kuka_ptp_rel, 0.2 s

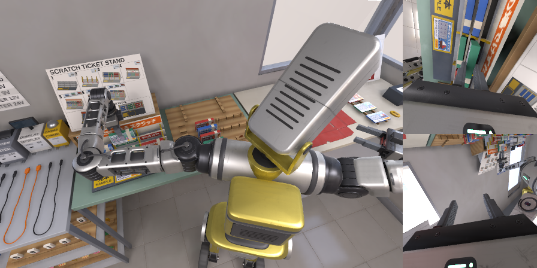R joints 11 123 -60 109 33 86 -140, 292 -356 295, 37 93 0, -93 37 -1, 60. L joints 98 110 -88 92 88 -99 -77, 232 617 184, 0 0 -100, 86 52 0, 17. Torso joints 455. Base. Camera -286 97 852, 64 16 -75, 20 -98 -3

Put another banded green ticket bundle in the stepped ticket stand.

L: PTP_REL {A1 -0.17, A2 0.06, A3 -0.67, A4 -0.13, A5 0.33, A6 0.70, A7 0.15}
L: GRIP(0.4)
